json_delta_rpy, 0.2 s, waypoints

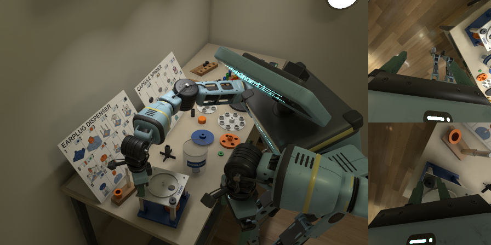R 609 -27 155, 0 0 -100, 6 -100 0, 34. L 398 291 356, 0 -1 -100, 0 -100 1, 110. Base. Camera 634 701 1048, -19 -75 -63, -97 24 1

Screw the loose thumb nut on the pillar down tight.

{"right": {"position": {"x": 0.2, "y": -0.2, "z": 0.5}, "rotation": {"roll": 0.0, "pitch": 0.0, "yaw": 26.6}}, "left": {"position": {"x": 0.4, "y": 0.7, "z": -0.2}, "rotation": {"roll": 0.4, "pitch": 0.0, "yaw": 0.0}}, "base": {"forward": 0.2, "left": 0.3, "turn_left": 0.0}}
